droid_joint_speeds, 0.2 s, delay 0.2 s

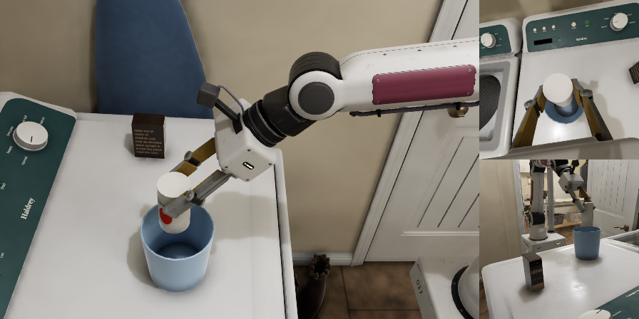R joints 5 9 93 14 34 160, 650 -21 1217, 71 7 -70, 10 -99 1, 51. Camera 553 423 1766, 0 -68 -73, -100 0 0

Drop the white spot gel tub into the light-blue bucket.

[0.00, 0.13, 0.31, 0.31, -0.41, -0.34, 0.68]
